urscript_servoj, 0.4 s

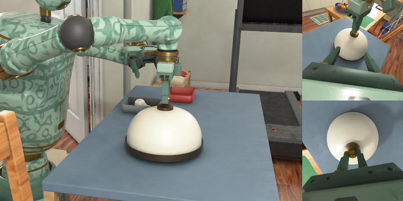R joints 128 28 -110 82 -100 104 -165, 578 -165 169, 0 0 -100, -3 100 0, 24. L joints 80 32 -54 126 -141 79 2, 497 -16 211, 42 -74 -53, -87 -49 0, 74. Torso joints 218. Base. Camera 736 -1358 526, -16 94 -29, 98 17 2
servoj([2.2408, 0.4954, -1.9159, 1.4377, -1.7504, 1.8156, -2.8758]) # right
rq_move(198) # right
servoj([1.3939, 0.5527, -0.9388, 2.1970, -2.4529, 1.3775, 0.0395]) # left
rq_move(83) # left
set_torso([0.218])
set_base([0.000, 0.000, 0.0000])

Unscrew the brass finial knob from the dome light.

servoj([2.2331, 0.4976, -1.9091, 1.4400, -1.7572, 1.8185, -2.7184]) # right
rq_move(171) # right
set_base([0.000, 0.000, -0.0004])
